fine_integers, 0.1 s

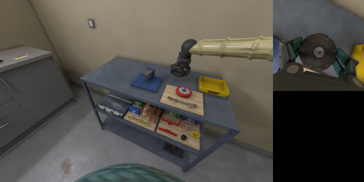R 885 -88 83, 40 0 -92, -1 -100 -1, 98. Camera 131 25 466, 73 23 -64, 30 -95 0
88464,-8775,8287,-30715,109,-6409,9838

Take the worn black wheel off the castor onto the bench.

91427,-11537,5878,-30662,-166,-6564,8872
